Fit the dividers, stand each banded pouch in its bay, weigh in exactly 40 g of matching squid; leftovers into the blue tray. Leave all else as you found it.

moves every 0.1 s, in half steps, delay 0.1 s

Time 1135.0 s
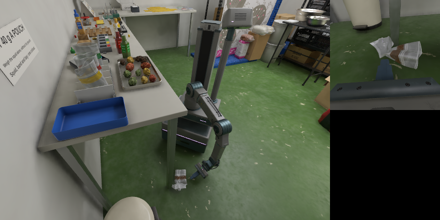C541 R553795381418538456453500588000e598686416

hold
hold
hold
hold
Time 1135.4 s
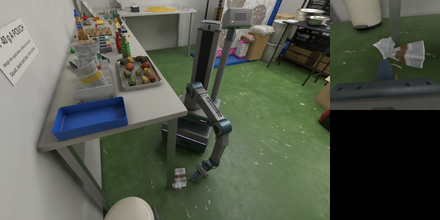C541 R553795381418538456453500588000e598686416

hold
hold
hold
hold
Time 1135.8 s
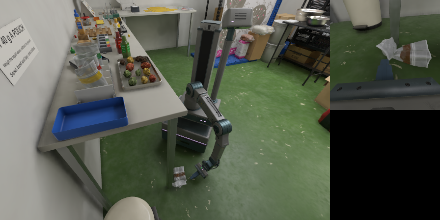C541 R553795381418538456453500588000e598686416

hold
hold
hold
hold
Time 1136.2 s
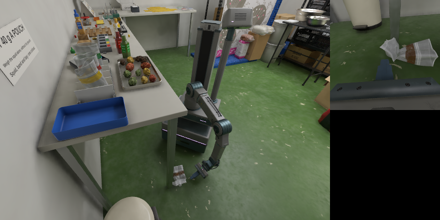C541 R553795381418538456453500588000e598686416

hold
hold
hold
hold
